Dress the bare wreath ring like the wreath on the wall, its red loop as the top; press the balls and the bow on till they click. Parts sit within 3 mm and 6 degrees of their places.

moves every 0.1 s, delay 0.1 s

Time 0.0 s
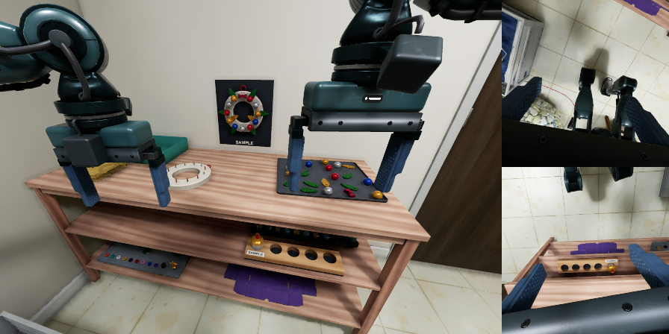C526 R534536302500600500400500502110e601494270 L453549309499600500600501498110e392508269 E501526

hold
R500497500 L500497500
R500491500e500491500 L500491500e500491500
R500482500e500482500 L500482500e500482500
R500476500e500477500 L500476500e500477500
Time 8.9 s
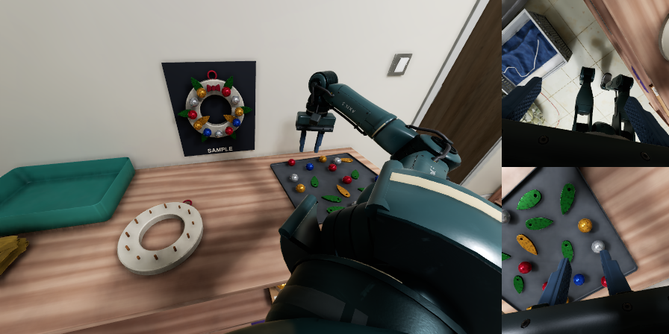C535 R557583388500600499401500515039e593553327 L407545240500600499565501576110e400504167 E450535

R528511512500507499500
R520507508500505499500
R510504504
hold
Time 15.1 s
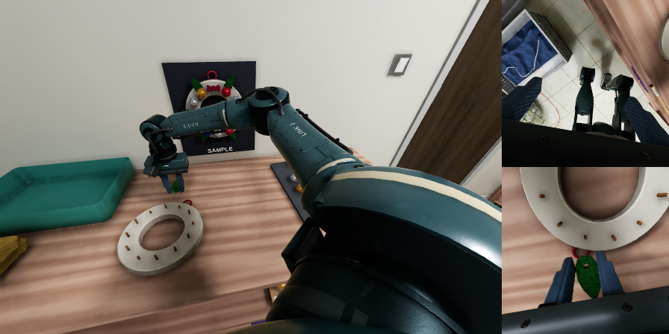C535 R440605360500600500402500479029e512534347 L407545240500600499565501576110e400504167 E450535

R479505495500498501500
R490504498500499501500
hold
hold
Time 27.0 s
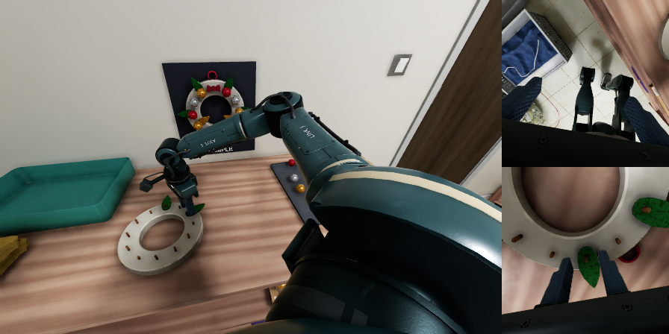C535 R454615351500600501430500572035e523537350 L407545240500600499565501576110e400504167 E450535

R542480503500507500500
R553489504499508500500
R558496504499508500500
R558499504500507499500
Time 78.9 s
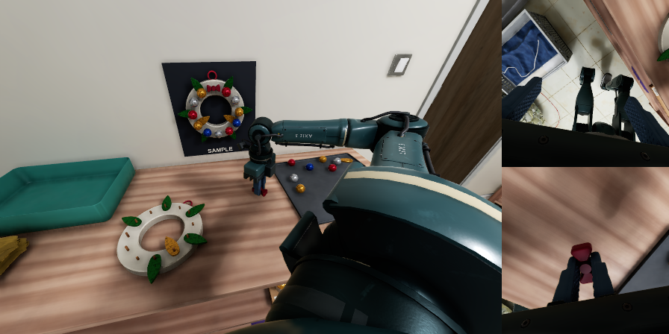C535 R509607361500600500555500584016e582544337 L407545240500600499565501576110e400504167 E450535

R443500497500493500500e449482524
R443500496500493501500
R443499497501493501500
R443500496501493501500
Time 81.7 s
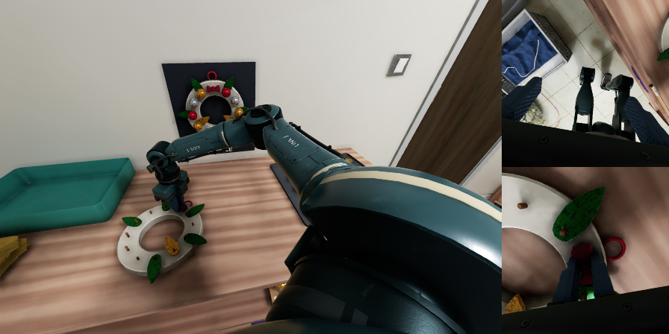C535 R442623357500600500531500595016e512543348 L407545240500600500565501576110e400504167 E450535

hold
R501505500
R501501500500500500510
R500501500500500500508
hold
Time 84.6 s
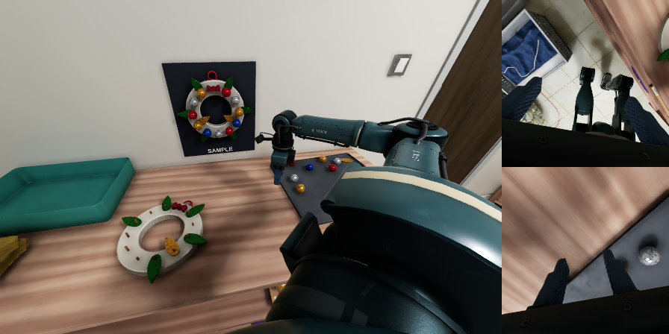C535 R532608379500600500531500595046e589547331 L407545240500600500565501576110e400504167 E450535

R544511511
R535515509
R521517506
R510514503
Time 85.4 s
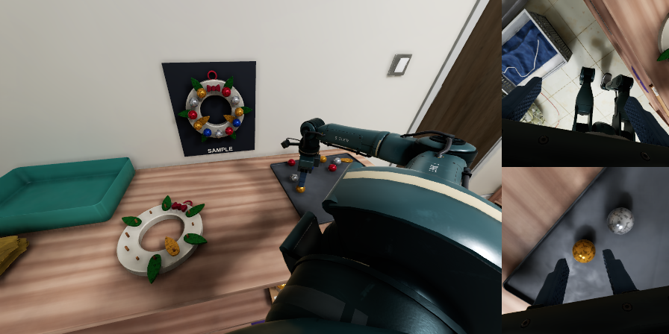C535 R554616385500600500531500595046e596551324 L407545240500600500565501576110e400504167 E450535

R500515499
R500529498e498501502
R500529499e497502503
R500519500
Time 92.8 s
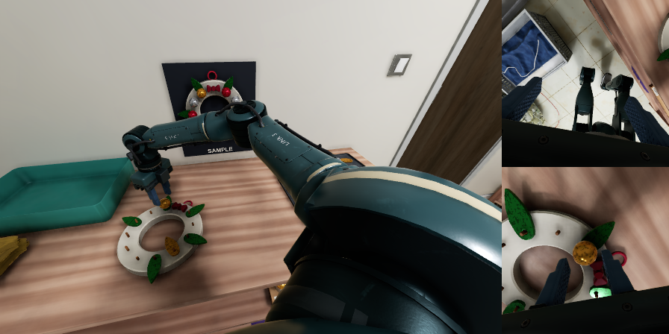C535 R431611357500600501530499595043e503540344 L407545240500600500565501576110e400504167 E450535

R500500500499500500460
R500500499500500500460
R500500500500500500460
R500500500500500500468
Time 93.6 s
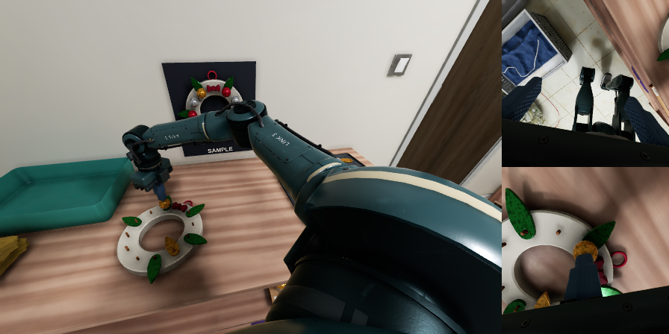C535 R431611357500600500530500595000e503540344 L407545240500600499565501576110e400504167 E450535

hold
R500503500
R500505500
R500508500
R500509500
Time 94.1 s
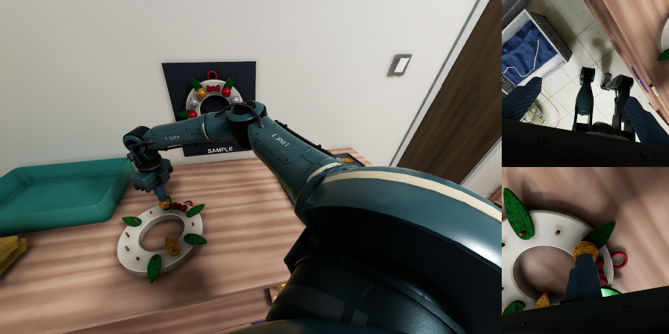C535 R431612357500600500530500595000e503540344 L407545240500600499565501576110e400504167 E450535

R500513500
R500516500
R500517500
hold
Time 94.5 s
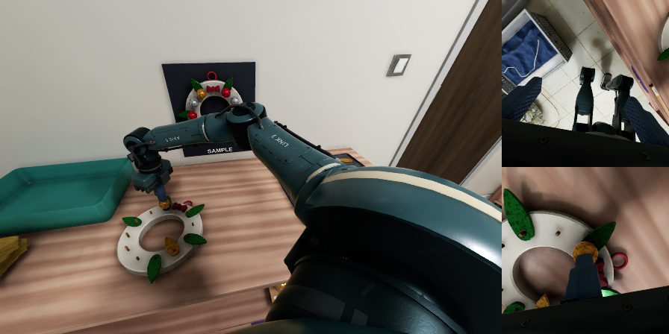C535 R431612358499600501530500595000e502541344 L407545240499600500565501576110e399504167 E450535

hold
hold
R501516500
hold
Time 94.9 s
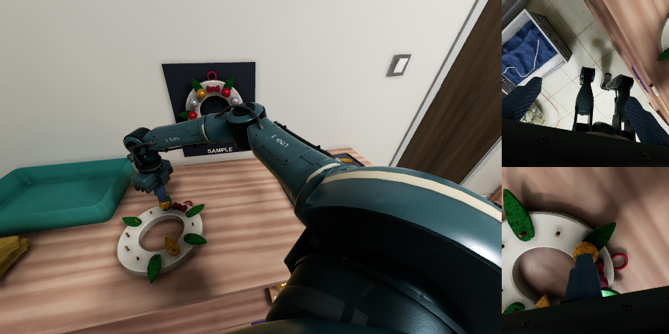C535 R430612358499600501530500595000e502541344 L407545240500600500565501576110e399504167 E450535

hold
R501519500e497505499
R501521500
R501522500
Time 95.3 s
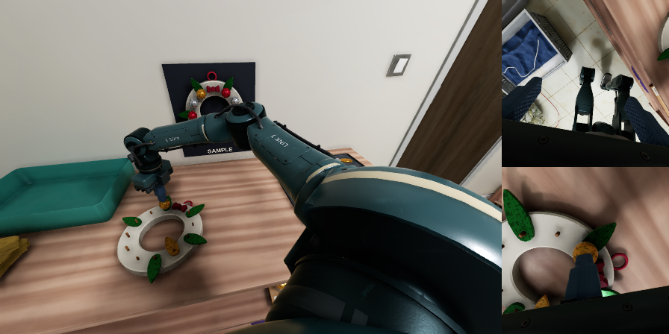C535 R430613358499600501530500595000e502541344 L407545240499600500565501576110e399504168 E450535

hold
hold
R501508500
R501497500
R500494500
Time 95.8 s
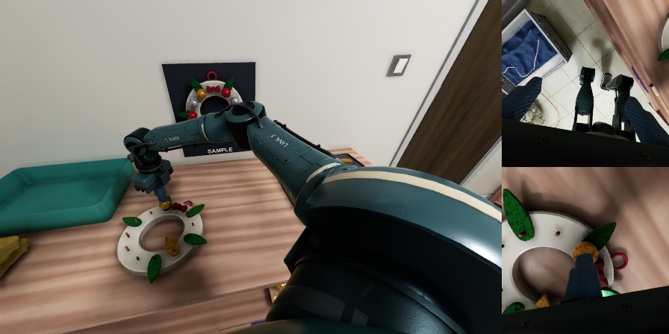C535 R431612357500600500530500595000e503540344 L407546240500600500565501576110e400504167 E450535

R501493500
R505492501
R512490505
R525492510500499500500
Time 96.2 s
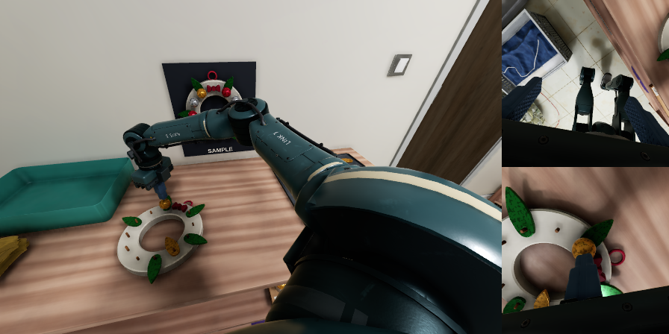C535 R433609358500600500530500595000e504539344 L407545240500600500565501576110e400504167 E450535

R538496514500499500540
R548500518500499499540
R552501519500498499540
R553500519500498500533
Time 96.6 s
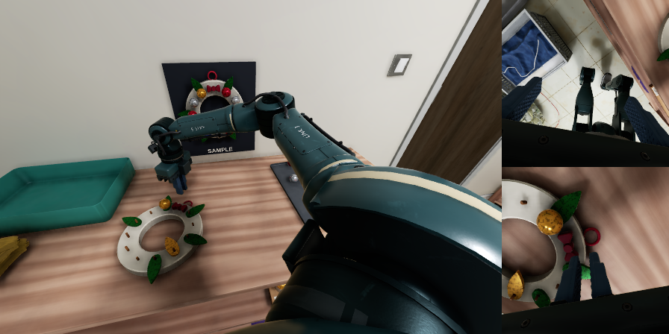C535 R449608364500600500528500596017e518537349 L407545240500600500565501576110e400504167 E450535

R553500519500498500500e549497504
R553500520499498500500
R552500520499498499500
R552500519500498499500
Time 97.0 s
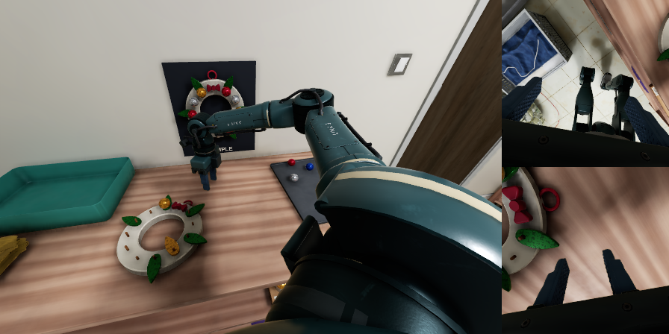C535 R471607372499600500525500597046e539535351 L407545240500600500565500576110e400504167 E450535

R553501519500498500500
R553500519500498500500
R552500520500498500500
R552500520500498499500
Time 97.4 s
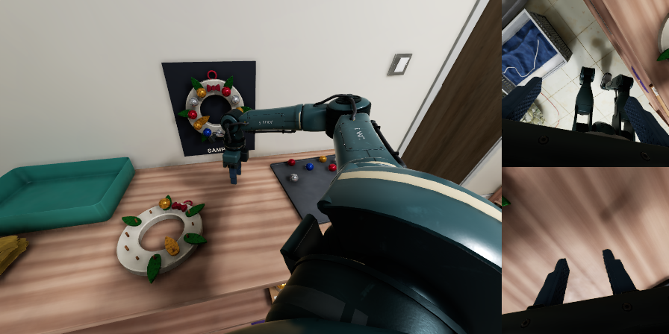C535 R494607380499600500522500597046e558538348 L407545240500600500565501576110e400504167 E450535

R553501520500498499500
R553500519500498500500
R553500519500498500500
R552500519
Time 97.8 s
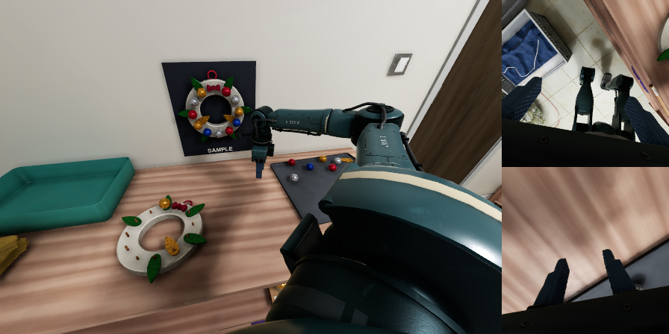C535 R516607388499600500519500598046e572542343 L407545240500600500565501576110e400504167 E450535

R552501519500498499500
R552503519
R551506519500498500500
R544511516500498500500
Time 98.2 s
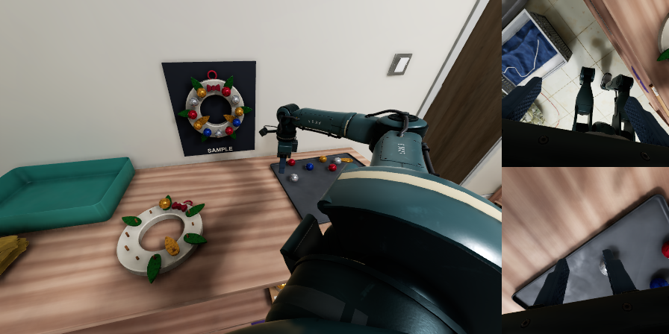C535 R538608396500600500517500599046e582544337 L407545240500600500565501576110e400504167 E450535

R534515513
R521516508501499499500
R510515504
R503509501
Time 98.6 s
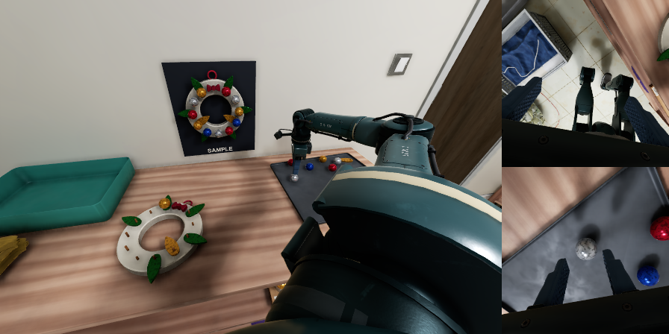C535 R550614401500600500515500599046e584545335 L407545240500600500565501576110e400504167 E450535

hold
hold
R500500500
R500503500
R500515500
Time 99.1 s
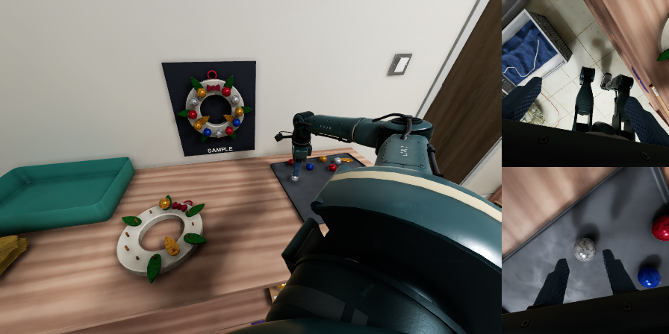C535 R551615401500600500515499599046e584546335 L407545240500600499565501576110e400504167 E450535

R499527500
R500527500
R500520501
R500510501
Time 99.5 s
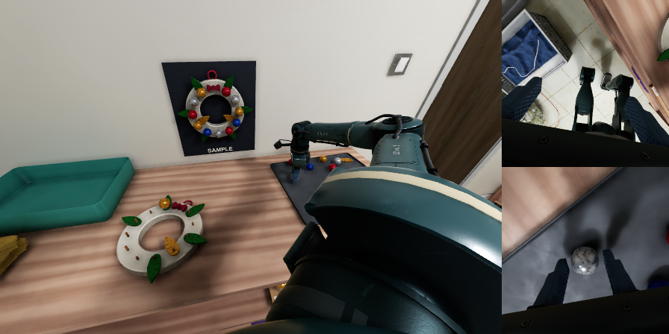C535 R551625401500600500515500599046e582546337 L407545240500600499565501576110e400504167 E450535

hold
hold
R500500499500499500481
hold
R500500500
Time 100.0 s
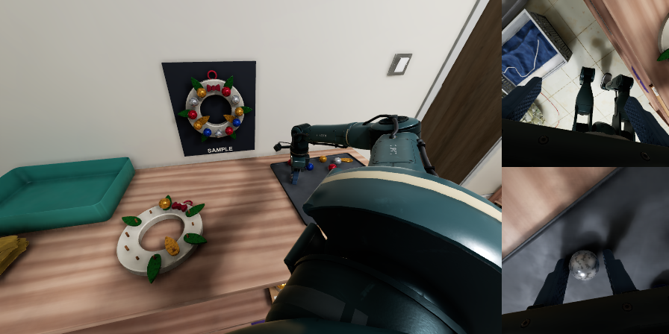C535 R551626401500600500514500599044e581546338 L407545240500600499565501576110e400504167 E450535

hold
hold
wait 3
R499500500
hold
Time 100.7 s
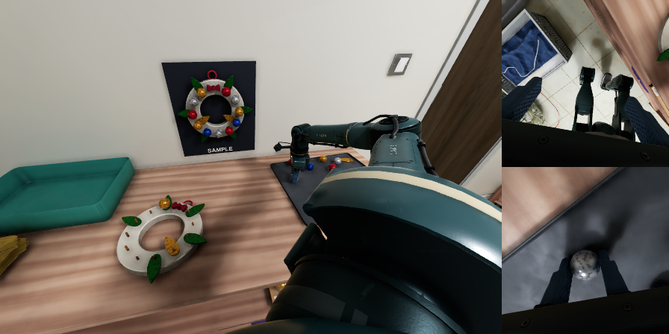C535 R551626401500600500514500599035e581546338 L407545240500600499565501576110e400504167 E450535

hold
hold
R500491499
R500480499
R498470499
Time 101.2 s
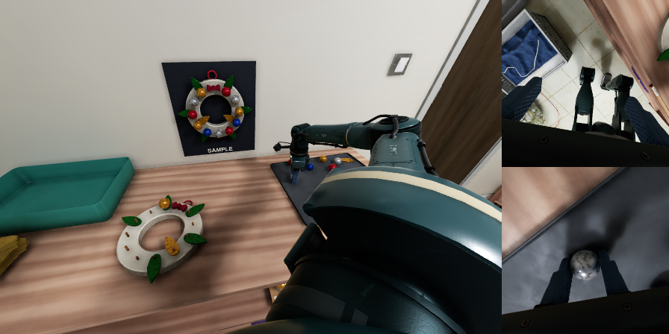C535 R551625401501600500514500599035e582546337 L407545240500600499565501576110e400504167 E450535

R493466498500499500500
R481466493500498500500
R468471487499498500500
R457481483499498500500
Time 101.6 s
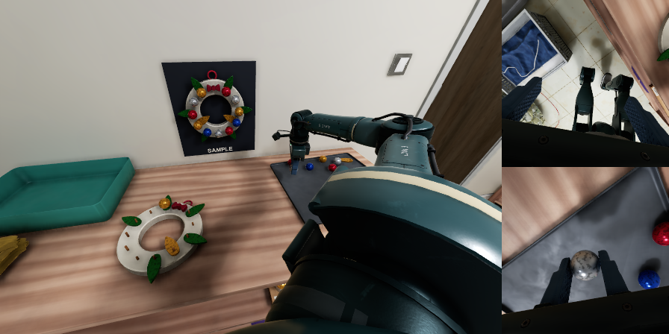C535 R547612400500600501513499599035e584545335 L407545240500600499565501576110e400504167 E450535

R451490482500497500500
R449496481500497500500
R448499480
R447501480499498500500
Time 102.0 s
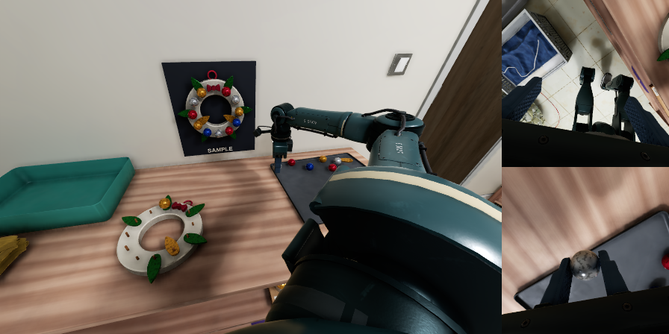C535 R527606392501600501509499600035e579544339 L407545240500600499565501576110e400504167 E450535

R447501480500497501500
R448500480500497501500e471493513
R449500480500497500500e467492514
R448499481500497500500e465494513
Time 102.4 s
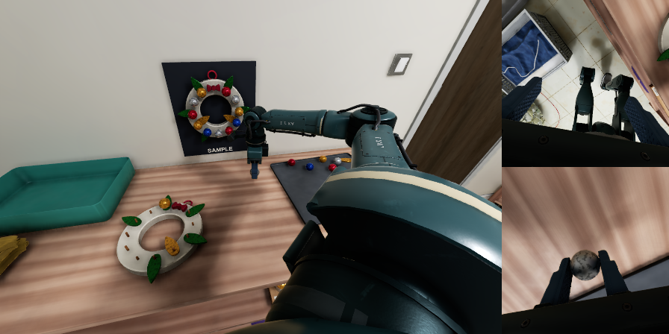C535 R505607384500600500505500600035e568543345 L407545240500600499565501576110e400504167 E450535

R448500480500497500500e464495511
R448500480500498501500e460494510
R448500480500498501500
R448500481500497500500
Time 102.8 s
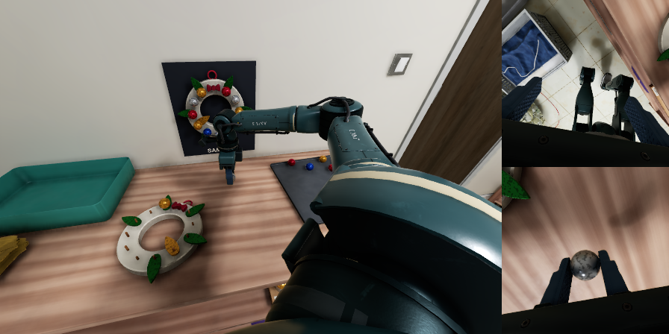C535 R484606375500600500502500600035e553539350 L407545240500600499565501576110e400504167 E450535

R448500481500497500500
R448500480500498500500
R448500480500498501500
R449500480500497501500
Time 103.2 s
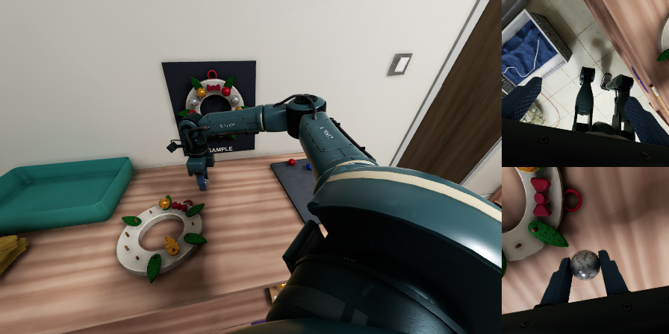C535 R461606367501600500498500600035e533539351 L407545240500600499565501576110e400504167 E450535

R449500480500497501500
R448500480500497500500
R449501480
R453501482500498500500
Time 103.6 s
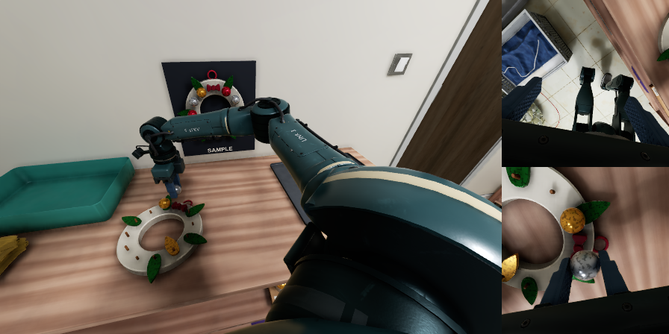C535 R440606359500600500494500600035e512540347 L407545240500600499565501576110e400504167 E450535

R460502485501498501500
R471504489501498501500
R481505493
R490503497
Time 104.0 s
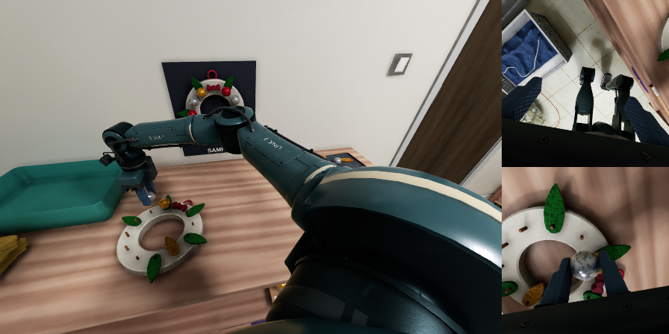C535 R423607352500600500491500600035e496542340 L407545240500600499565501576110e400504167 E450535

hold
R500500500
hold
hold
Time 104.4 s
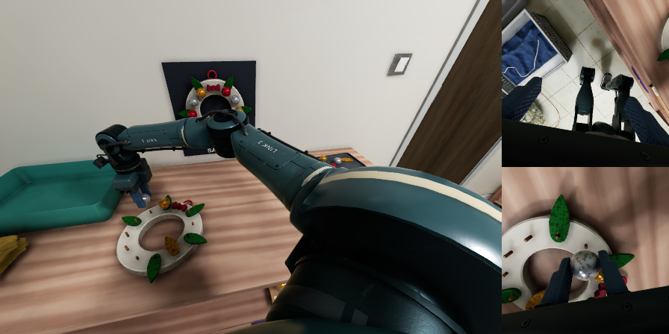C535 R420608352500600501491499600035e493543338 L407545240500600499565501576110e400504167 E450535

hold
R500512501
R500523501
R500524500
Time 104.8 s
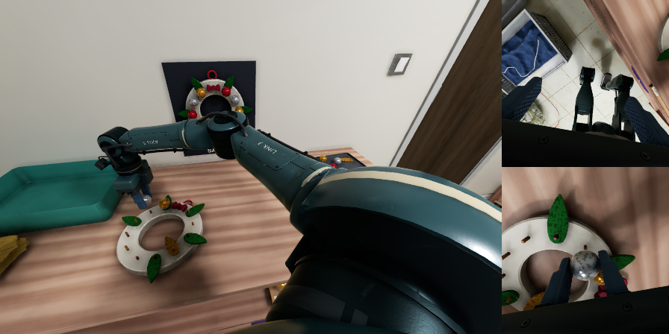C535 R420611352500600500491500600035e493544338 L407545240500600500565501576110e400504167 E450535

R500517500
R500511500
R500508500
R500509501
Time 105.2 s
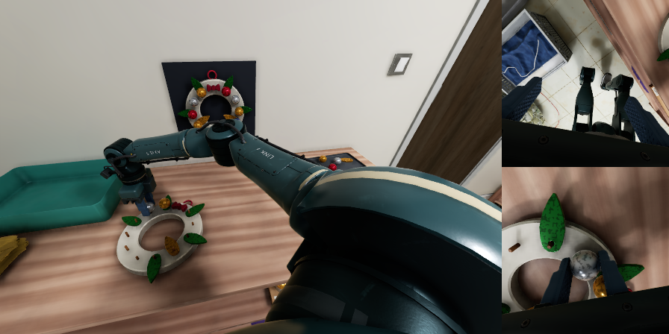C535 R420618352500600500491500600035e492548337 L407545240500600499565501576110e400504167 E450535

R500511501
R500512500
R500511500
hold
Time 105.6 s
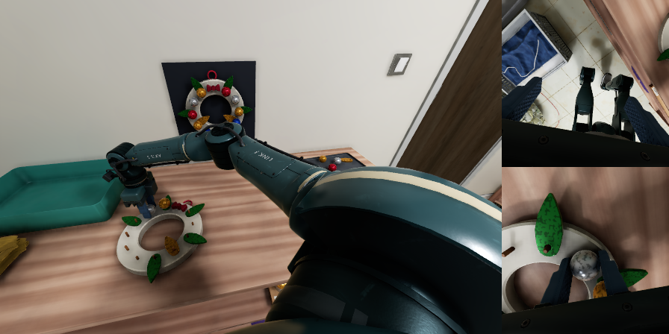C535 R420621352500600501491499600035e491550337 L407545240500600500565501576110e400504167 E450535

R501511500
hold
hold
R501505500
R501501500499500499510
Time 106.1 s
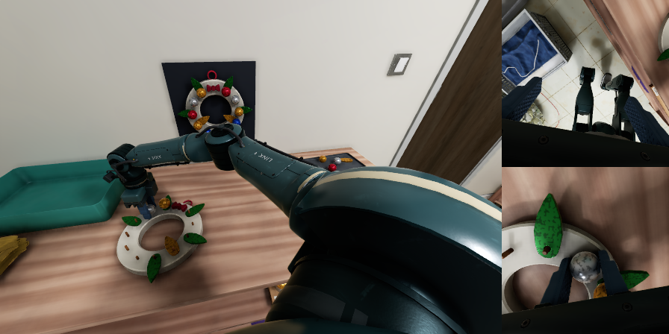C535 R420622352499600501491499600035e491550337 L407545240500600500565501576110e400504167 E450535

R501500500499500499508
hold
R500499499
R500497500
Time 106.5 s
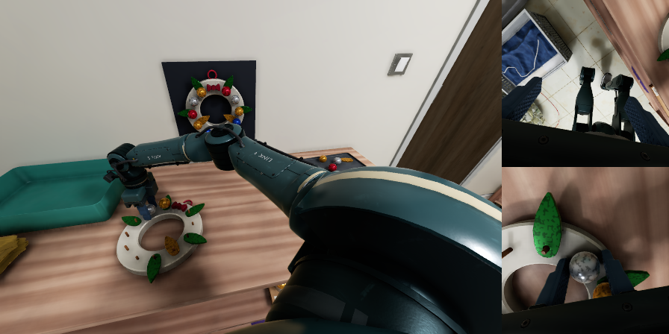C535 R420622352500600500491500600043e492550337 L407545240500600499565501576110e400504167 E450535

R500482500
R500468500e503479504
R500474500
hold
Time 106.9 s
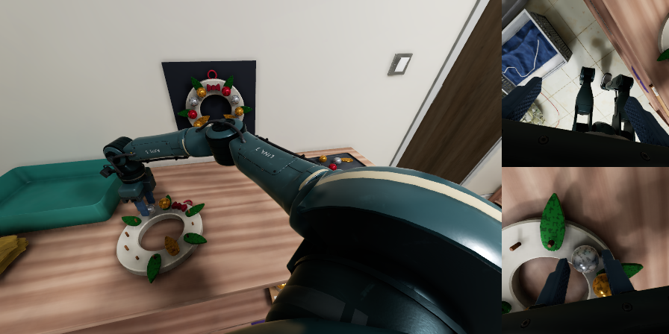C535 R420617352500600500491500600043e492546337 L407545240500600499565501576110e400504167 E450535

R500500500
R500500500500500500460
R500500499500500500460
R500500500500500500460
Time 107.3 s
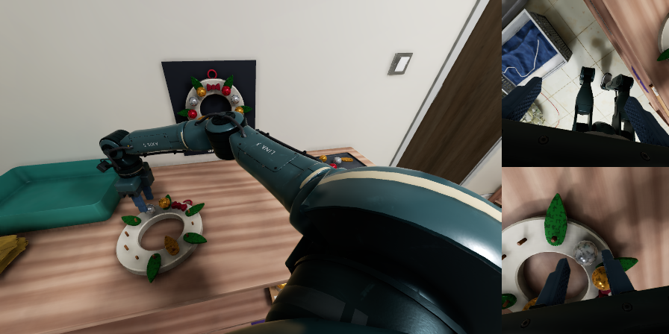C535 R420612352500600500491500600041e492544338 L407544240500600499565501576110e400503167 E450535

hold
hold
hold
hold
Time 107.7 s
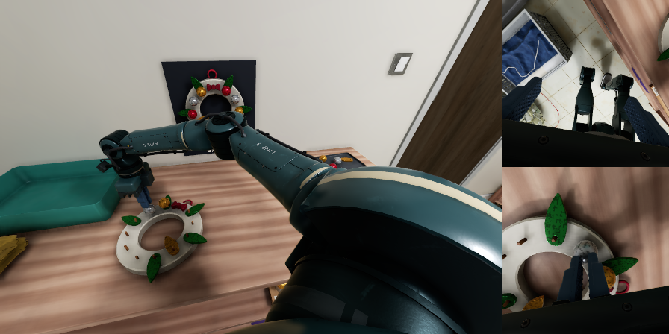C535 R420612352500600500491500600005e492544338 L407544240500600499565501576110e400503167 E450535

hold
hold
R500503500
R500505500
R500508500
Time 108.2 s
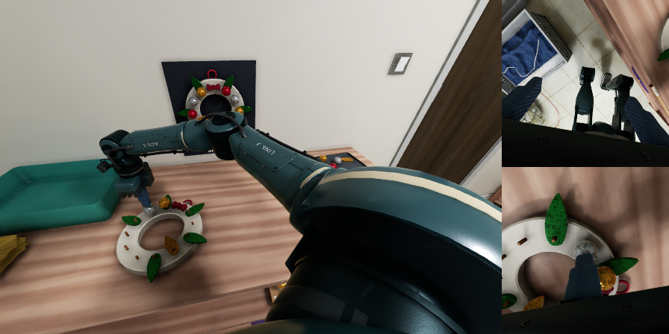C535 R420612352500600500491500600000e492544338 L407544240500600499565501576110e400504167 E450535

R500509500
R500513500
R500517500
hold
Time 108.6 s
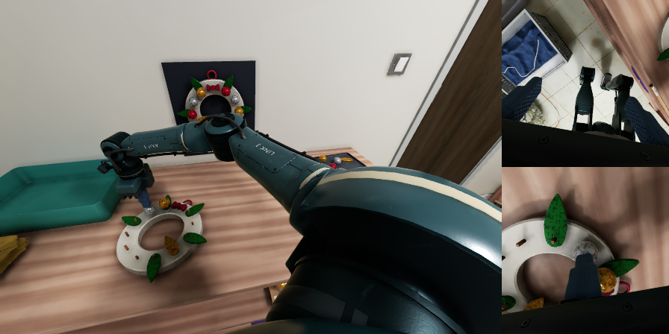C535 R420613352500600500491500600000e492545338 L407544240500600500565501576110e400504167 E450535

R501517500
hold
hold
R501506500
R501497500
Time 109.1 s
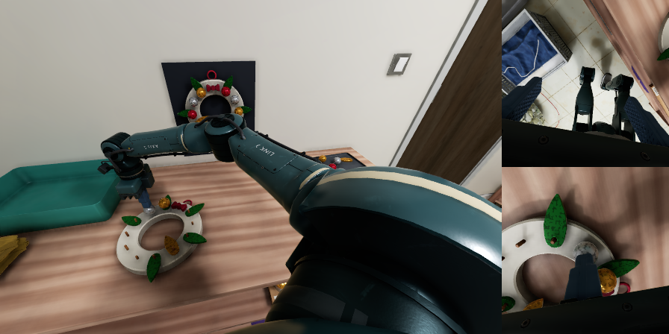C535 R420613352500600500491500600000e492545338 L407544240500600500565501576110e400504168 E450535

R500495500
R500493500
R504490501
R511485503
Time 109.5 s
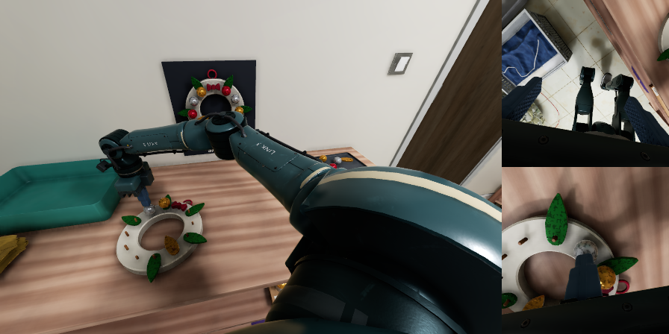C535 R420611352500600500491500600000e492544338 L407544240500600500565501576110e400503167 E450535

R526487507
R540493510500500500540
R551498513500500500540
R555499514500501500540
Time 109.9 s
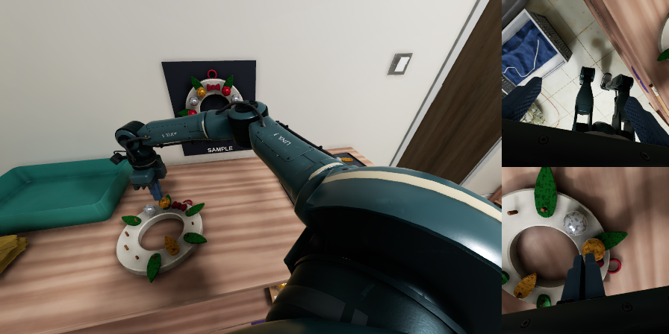C535 R433607355500600500491500600007e503540344 L407544240500600500565501576110e400503167 E450535

R556500514500501500534
R556500514
R556500515
R556500514
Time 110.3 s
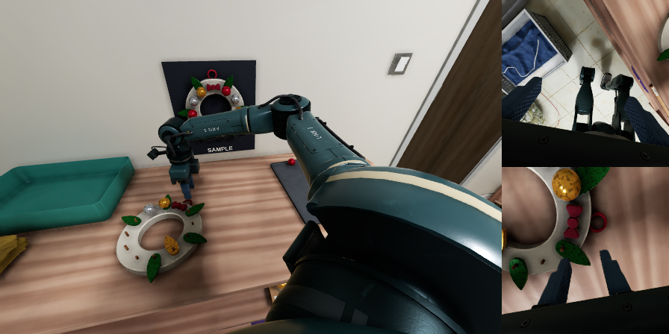C535 R457606361499600501492499600043e527539351 L407544240500600500565500576110e400504167 E450535

R556501514
R556501514500501499500e550501495
R556500514e550499491
R556500514
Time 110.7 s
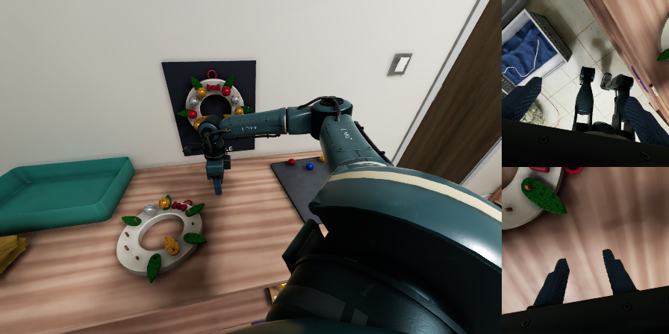C535 R480607366500600501492499600046e550540350 L407545240500600500565501576110e400504167 E450535

R556501514
R556500514499501500500
R556500514
R556500514
